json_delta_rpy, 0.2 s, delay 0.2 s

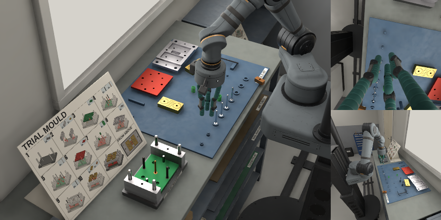R 347 158 121, 1 2 -100, 63 78 2, 23. Base. Camera -127 1411 1331, 34 -66 -67, -89 -45 -1

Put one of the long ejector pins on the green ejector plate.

{"arm": {"position": {"x": -3.8, "y": -16.6, "z": -8.5}, "rotation": {"roll": 0.0, "pitch": 0.0, "yaw": 0.5}}}
